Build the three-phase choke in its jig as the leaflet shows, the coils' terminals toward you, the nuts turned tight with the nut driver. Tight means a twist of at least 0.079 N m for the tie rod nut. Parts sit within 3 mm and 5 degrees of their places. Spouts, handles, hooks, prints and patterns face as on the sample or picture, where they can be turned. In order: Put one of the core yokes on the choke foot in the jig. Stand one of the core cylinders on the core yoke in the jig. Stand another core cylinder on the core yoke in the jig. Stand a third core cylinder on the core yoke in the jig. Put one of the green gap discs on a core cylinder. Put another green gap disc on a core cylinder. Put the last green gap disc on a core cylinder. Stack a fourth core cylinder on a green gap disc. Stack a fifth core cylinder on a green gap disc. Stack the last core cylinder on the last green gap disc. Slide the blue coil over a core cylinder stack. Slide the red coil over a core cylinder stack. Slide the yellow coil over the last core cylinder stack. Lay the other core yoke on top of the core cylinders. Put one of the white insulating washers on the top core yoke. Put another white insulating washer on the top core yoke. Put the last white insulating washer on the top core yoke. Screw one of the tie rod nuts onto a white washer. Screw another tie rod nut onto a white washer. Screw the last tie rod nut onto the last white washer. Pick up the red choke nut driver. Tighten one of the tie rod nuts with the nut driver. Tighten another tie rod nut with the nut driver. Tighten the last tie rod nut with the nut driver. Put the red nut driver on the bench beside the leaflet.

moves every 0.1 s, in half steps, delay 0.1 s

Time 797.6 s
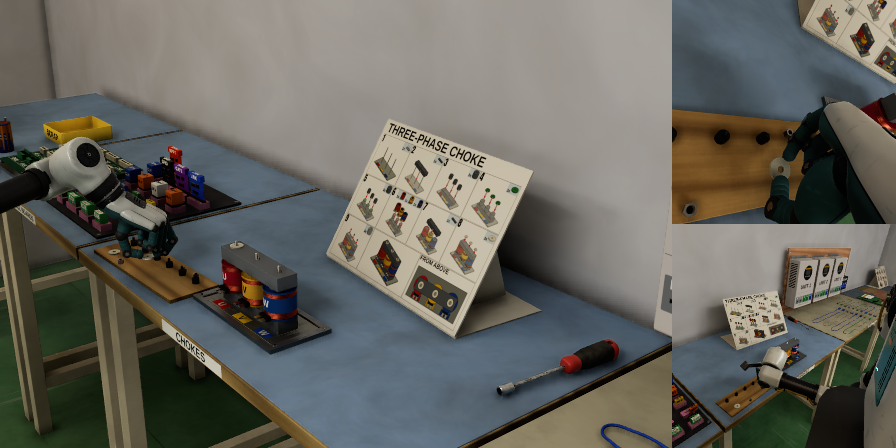C520 R413653625499600500599501511008t517530607i518561608m506545563r490542556l478541551e334609563

R523464483500494500500
R541446468500492500500
R555438457500492500500
R567434450500492500500
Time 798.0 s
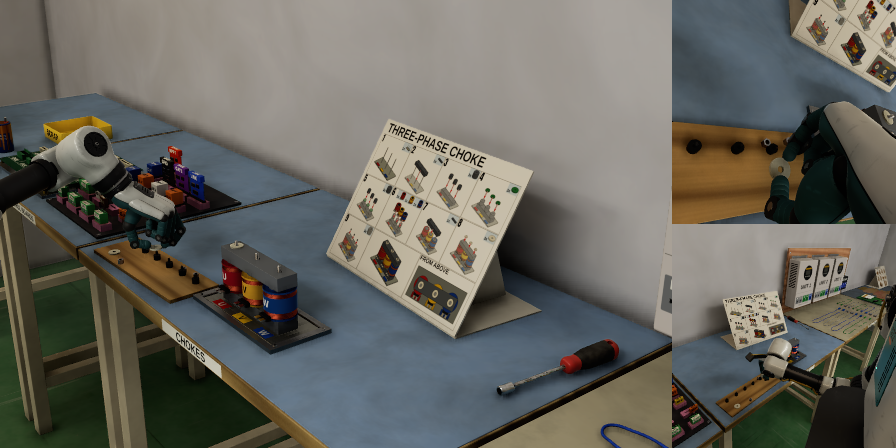C520 R421644619500600500599500516008t517530607i518561608m506545563r490542556l478541551e345605554

R574440444500490500500
R579444442500490500500
R578452440500490500500
R582458439500492500500
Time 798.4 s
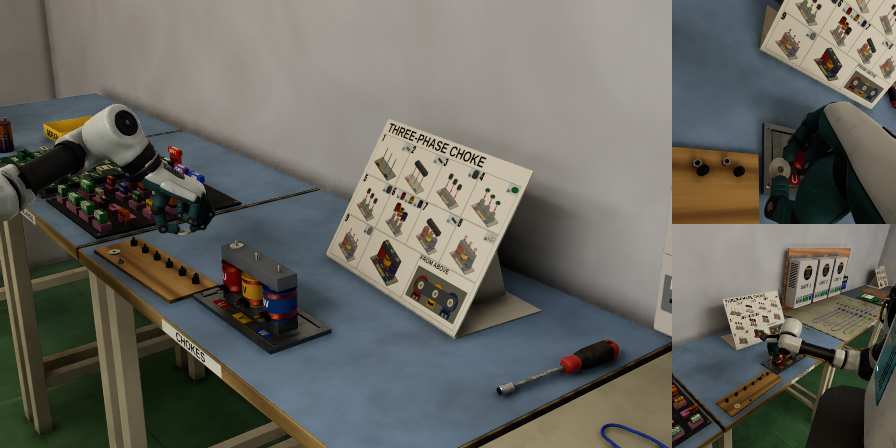C520 R437633607499600500597501523008t517530607i518561608m506545563r490542556l478541551e365590536

R585464435500492500500
R588474433500490500500
R587482434500488500500
R586494437501490497500
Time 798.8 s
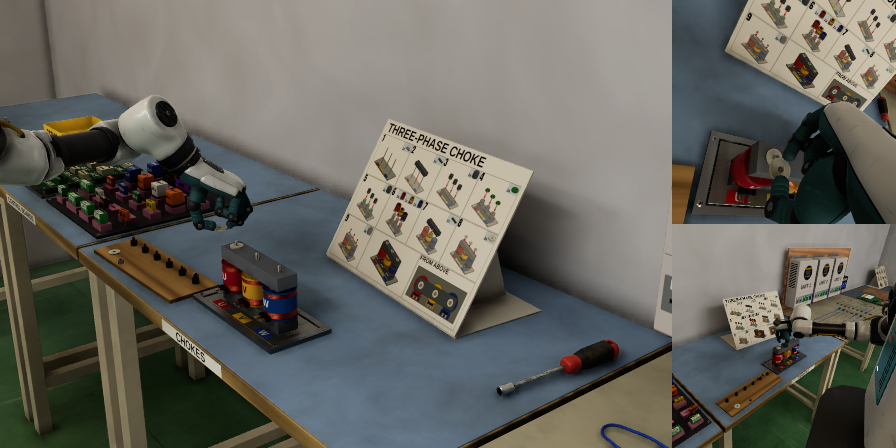C520 R456628593499600500595501530008t517530607i518561608m506545563r490542556l478541551e380567524

R575506444501490497500
R555514457500492500500
R535514471500494500500
R514508487499496498500
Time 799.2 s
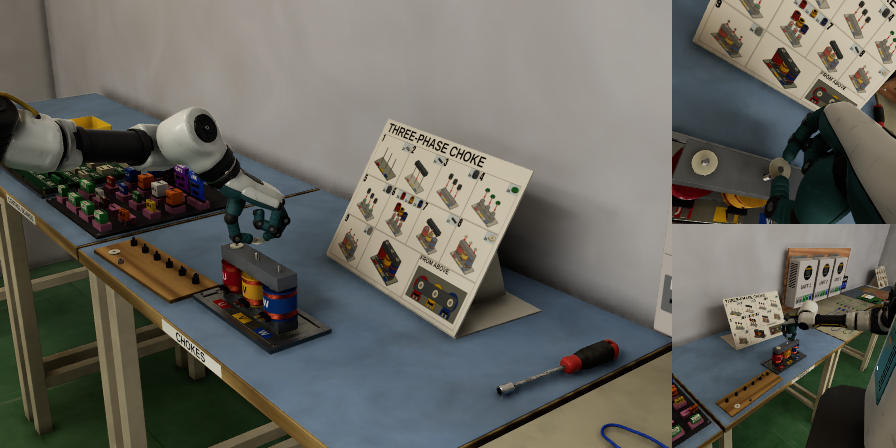C520 R469630583499600500593501536008t517530607i518561608m506545563r490542556l478541551e382565526

R503502497
hold
hold
hold
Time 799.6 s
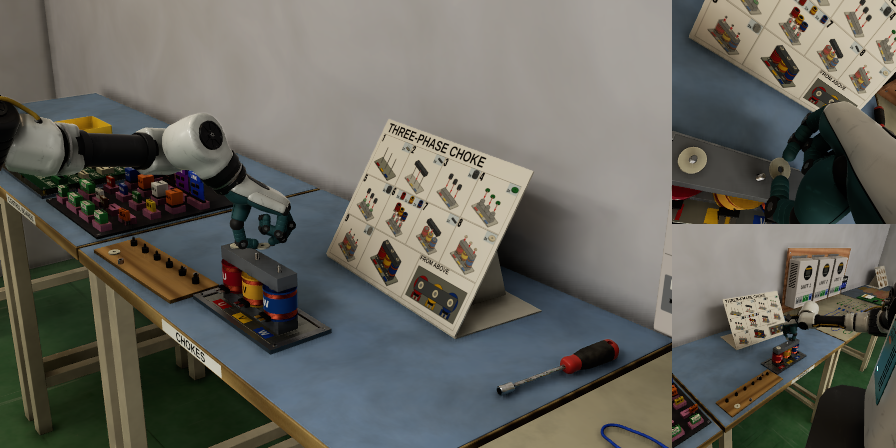C520 R469631583500600500593500536008t517530607i518561608m506545563r490542556l478541551e382566526

hold
R489504505
R482510508
R483512506
R490508502
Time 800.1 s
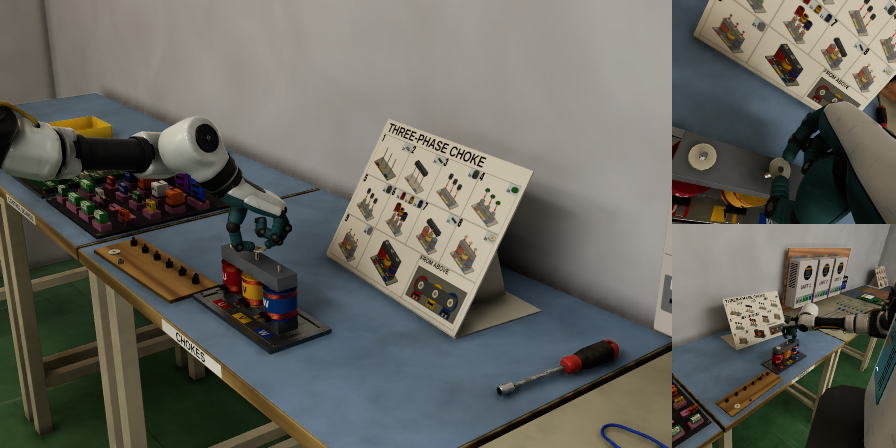C520 R467633584500600500593500536008t517530607i518561608m506545563r490542556l478541551e381567526

R496506502
R498504501
hold
hold
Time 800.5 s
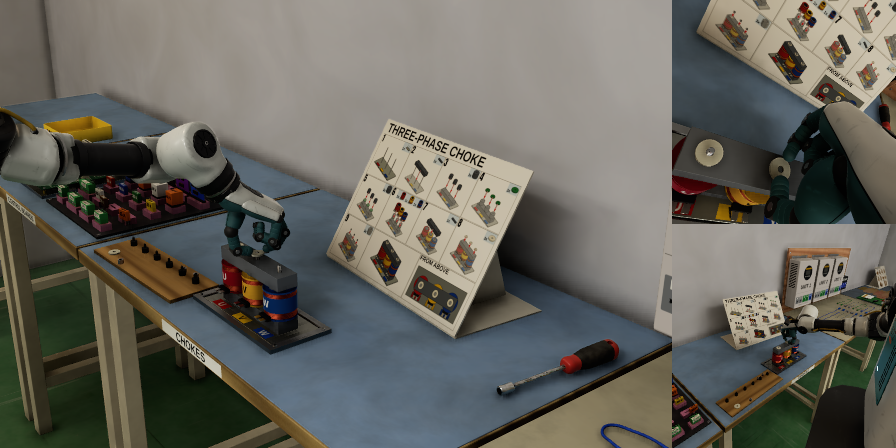C520 R467635584500600500593500536008t517530607i518561608m506545563r490542556l478541551e380569527

hold
R496502502
R496506502
R498508501
R498506501
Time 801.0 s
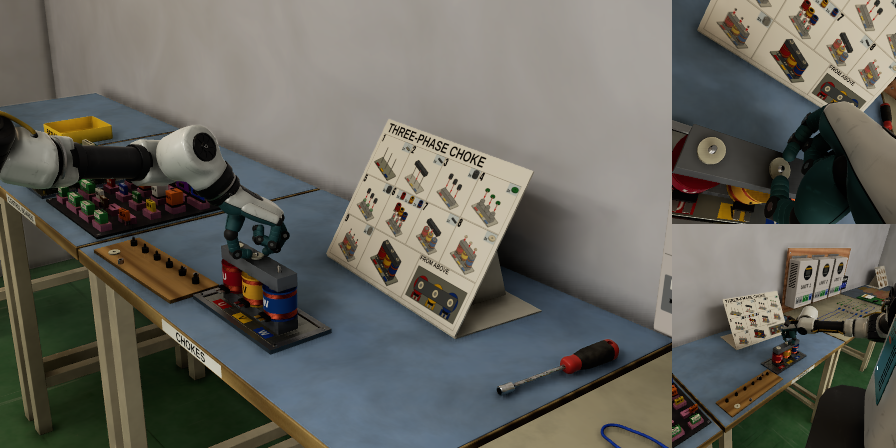C520 R467636584500600500593500536008t517530607i518561608m506545563r490542556l478541551e380570527

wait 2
Rt500504498i501495498r500501500
Rt500501499i500498499
Rt500499500i500501500r500499500
Rt500496501i500503500r500499500
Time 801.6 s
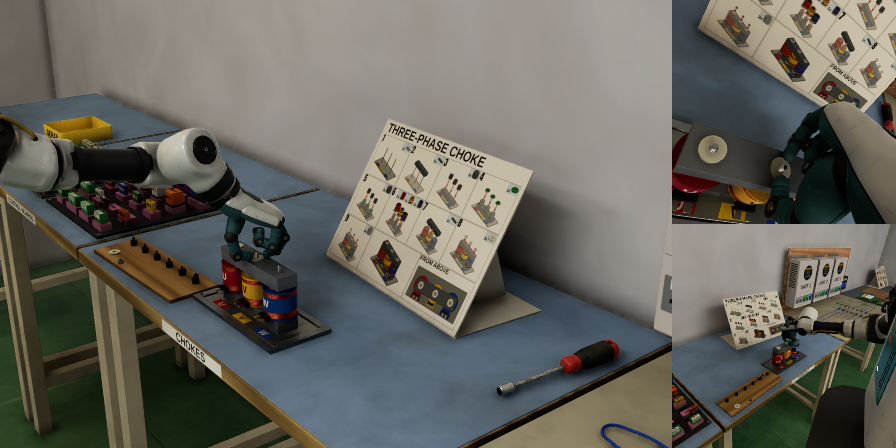C520 R467637584500600500593500536008t517530607i518562608m506545563r490543556l478541551e379571528

Rt499494501i499506500
Rt500495500i499508500m500499505r500500503l500499501
R498498501t500496499m500498507r500499504l500498505
Ri499504500m500499507r500499507l500499504
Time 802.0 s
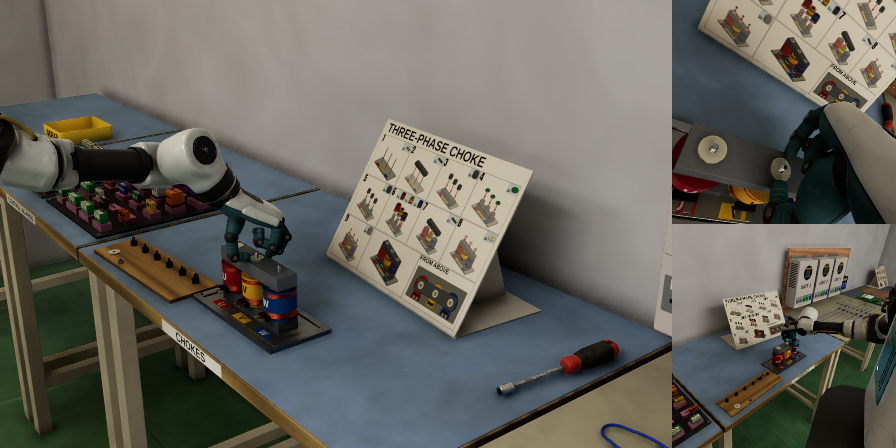C520 R467637584500600500593500536015t517525607i517567608m506544564r490541557l478541552e379572528

Rt500500499i500503500m500500506
Rt500501500m500501504r500500504l501500502
Ri500501500
Ri500499500m500500501r500500502l500500502
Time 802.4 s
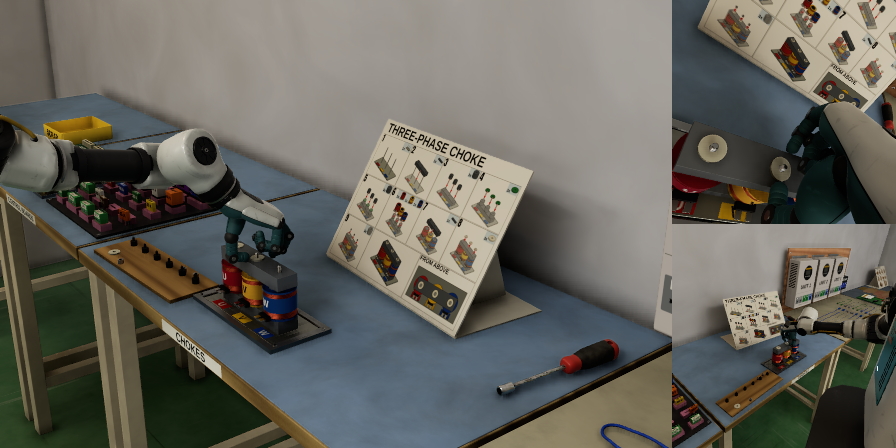C520 R467637584500600500593500536018t517524606i517572607m506543573r490540564l478540556e379572528

Ri500498500m500500501l500500502
hold
hold
R496496502i500499500
Rl501499501
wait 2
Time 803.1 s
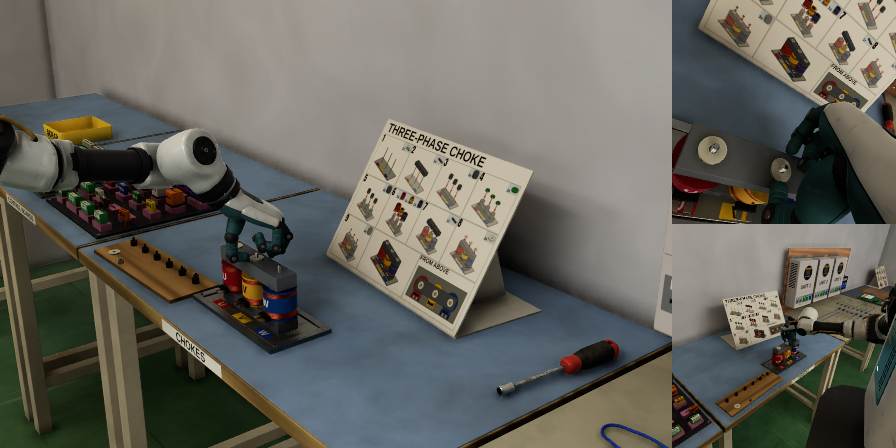C520 R467637584500600500593500536017t517525606i517569607m506544574r490540566l479539560e379572528

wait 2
R498478501t500499500i500501500
R494462505500498500500
R472458526500486500500
R446464546500472500500t500499500
